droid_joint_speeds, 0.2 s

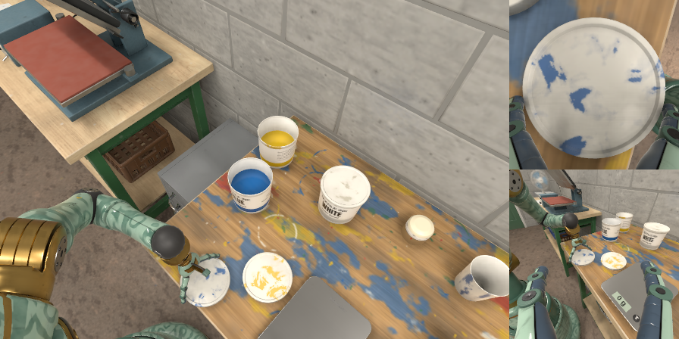R joints 46 36 -21 96 121 -87 31, 382 -82 1125, -19 95 -25, 97 22 7, 83, tips 0 -50 96, 0 49 97. L joints -16 43 -1 137 42 -87 87, 260 206 883, 27 -18 -95, -58 -81 -1, 83, tips 0 65 87, 0 -65 87. Torso joints 430. Camera 401 -22 1684, -1 56 -83, 100 -2 -2

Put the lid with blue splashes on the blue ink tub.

[0.00, 0.00, 0.00, 0.00, 0.00, 0.00, 0.00, 0.00, 0.000, 0.000, 0.000, 0.000, 0.000, 0.000, 0.00, 0.00, 0.00, 0.00, 0.00, 0.00, 0.00, 0.00, 0.000, -0.001, 0.005, 0.000, 0.016, 0.010, 0.000]
